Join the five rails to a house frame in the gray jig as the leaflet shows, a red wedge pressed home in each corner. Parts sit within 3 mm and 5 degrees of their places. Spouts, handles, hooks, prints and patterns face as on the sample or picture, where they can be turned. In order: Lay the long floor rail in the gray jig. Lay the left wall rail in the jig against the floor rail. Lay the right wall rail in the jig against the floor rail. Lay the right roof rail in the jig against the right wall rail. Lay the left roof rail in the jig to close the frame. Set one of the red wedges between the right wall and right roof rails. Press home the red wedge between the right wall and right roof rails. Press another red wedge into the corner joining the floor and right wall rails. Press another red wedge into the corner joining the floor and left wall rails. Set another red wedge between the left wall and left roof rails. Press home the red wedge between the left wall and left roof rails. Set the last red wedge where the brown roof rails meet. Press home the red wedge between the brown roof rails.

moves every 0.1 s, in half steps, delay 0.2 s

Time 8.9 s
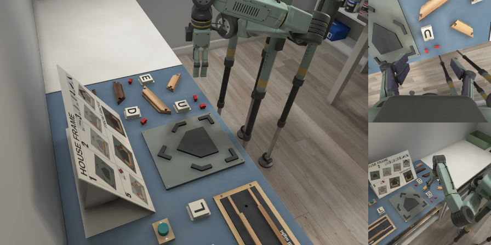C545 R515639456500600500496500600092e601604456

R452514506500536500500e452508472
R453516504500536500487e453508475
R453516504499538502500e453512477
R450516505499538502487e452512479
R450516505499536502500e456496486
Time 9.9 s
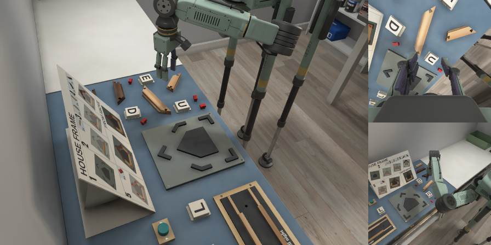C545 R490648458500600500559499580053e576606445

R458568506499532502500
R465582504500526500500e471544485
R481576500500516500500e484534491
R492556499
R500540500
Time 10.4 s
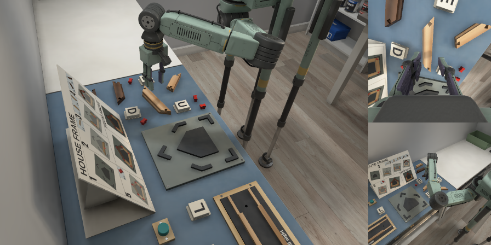C545 R479665459501600501580499560041e566616441

R502530501
R502518501
R500512500
R500506500
R500504500
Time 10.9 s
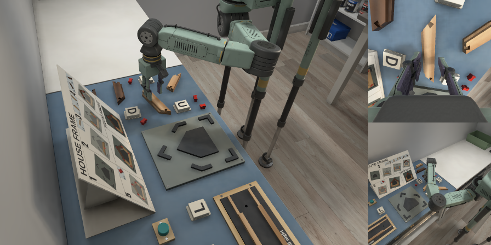C545 R479673459500600500580500560041e567620440

hold
hold
hold
R500506500
R500514500500498500500
R501522498
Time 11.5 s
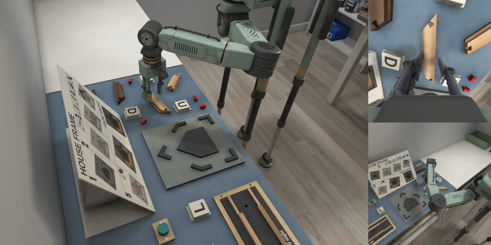C545 R479674459500600500580500560041e567621440

R501522498
R502516501
R500508500498500499460
R500504500
R500502500500500500500
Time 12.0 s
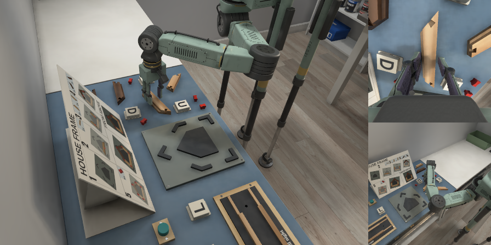C545 R479679459500600500580500560041e567623440

hold
hold
hold
hold
R500480500e501484503
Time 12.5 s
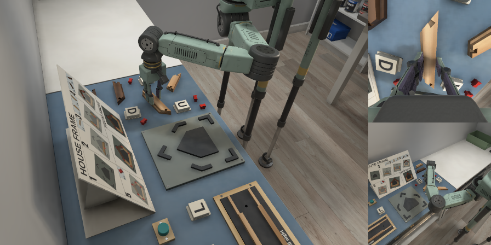C545 R479679459500600500580500560028e567623440

R503458499e503470505
R511432491500502500500
R526420479500504500500
R549438459500506500500
R569468442500508500500e575498515
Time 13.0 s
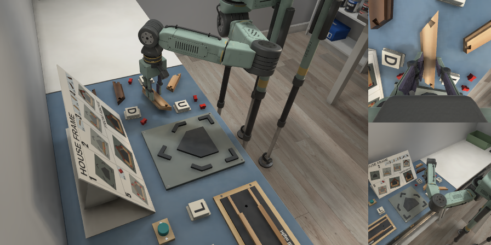C545 R482667457500600500581500559027e570617441

R582488432500510500500e586512519
R585496430500510500500e588496528
R582500432501510498500e581480534
R585500430499510497500e575488534
R585500430498510499500e566510529
